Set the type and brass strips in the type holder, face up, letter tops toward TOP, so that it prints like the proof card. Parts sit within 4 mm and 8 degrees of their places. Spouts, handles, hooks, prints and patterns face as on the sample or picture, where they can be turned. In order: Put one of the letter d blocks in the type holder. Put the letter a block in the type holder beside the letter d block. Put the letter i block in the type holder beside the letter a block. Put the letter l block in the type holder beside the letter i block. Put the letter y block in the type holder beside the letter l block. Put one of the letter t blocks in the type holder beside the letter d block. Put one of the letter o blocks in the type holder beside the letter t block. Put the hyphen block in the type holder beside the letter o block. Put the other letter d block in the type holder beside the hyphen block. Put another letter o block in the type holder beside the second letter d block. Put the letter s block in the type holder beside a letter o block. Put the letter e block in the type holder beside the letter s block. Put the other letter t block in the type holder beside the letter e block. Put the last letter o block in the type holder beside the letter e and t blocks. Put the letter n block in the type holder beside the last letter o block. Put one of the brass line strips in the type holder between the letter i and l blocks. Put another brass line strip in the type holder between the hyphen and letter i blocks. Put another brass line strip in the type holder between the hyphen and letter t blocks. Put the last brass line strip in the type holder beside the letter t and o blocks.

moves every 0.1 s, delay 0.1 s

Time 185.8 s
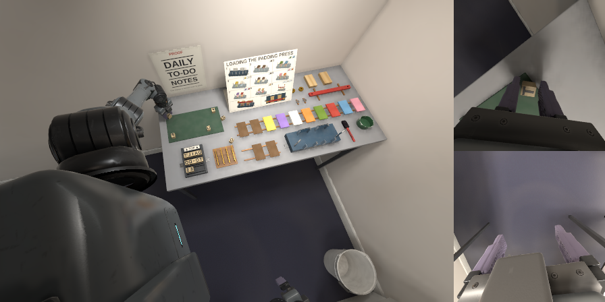C568 R553703181500600500541500409094e480650138 L407738399492599506555500584036e413630329 E566569

hold
hold
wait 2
L500491500
L500482499
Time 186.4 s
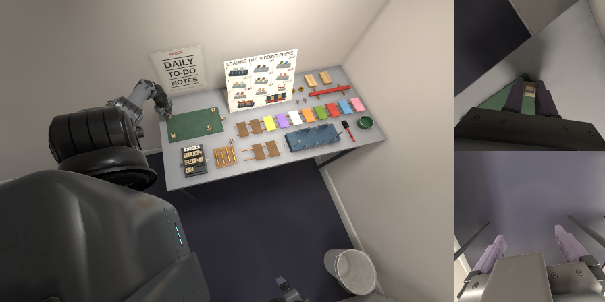C568 R553703181500600500540500409094e480650138 L407738399492599506555500584025e413630329 E566569

L502481495500504500500
L507485487500510500500e482504480
L515491475500519500500e478506471
L522497463500528500500e475505466
